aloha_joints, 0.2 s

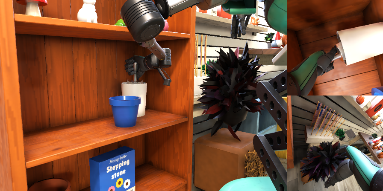R joints 135 15 -89 114 -111 95 -82, 505 77 769, 0 0 -100, 100 0 0, 96, tips 15 -12 123, 21 106 124, 4 106 125, -13 107 122, -28 104 102. L joints -10 63 12 117 154 69 -148, 498 581 592, 1 92 -38, -99 -5 -14, 0, tips 63 -96 79, 22 -37 60, 5 -41 66, -12 -41 59, -29 -45 51. Torso joints 16. Camera -580 473 660, 99 1 -15, 1 -100 -1
[-0.176, 1.095, 0.211, 2.049, 2.696, 1.206, -2.579, 0.00, 0.063, -0.096, 0.079, 0.022, -0.037, 0.060, 0.005, -0.041, 0.066, -0.012, -0.041, 0.059, -0.029, -0.045, 0.051, 2.356, 0.256, -1.547, 1.991, -1.930, 1.650, -1.426, 1.00, 0.015, -0.012, 0.123, 0.021, 0.106, 0.124, 0.004, 0.106, 0.125, -0.013, 0.107, 0.122, -0.028, 0.104, 0.102, 0.016]

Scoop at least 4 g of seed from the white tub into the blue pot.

[-0.178, 1.094, 0.214, 2.051, 2.698, 1.204, -2.579, 0.00, 0.065, -0.095, 0.080, 0.022, -0.038, 0.060, 0.005, -0.043, 0.063, -0.013, -0.042, 0.057, -0.029, -0.045, 0.051, 2.355, 0.256, -1.547, 1.992, -1.930, 1.651, -1.425, 1.00, 0.015, -0.012, 0.123, 0.021, 0.106, 0.124, 0.004, 0.106, 0.125, -0.013, 0.107, 0.122, -0.028, 0.104, 0.102, 0.016]
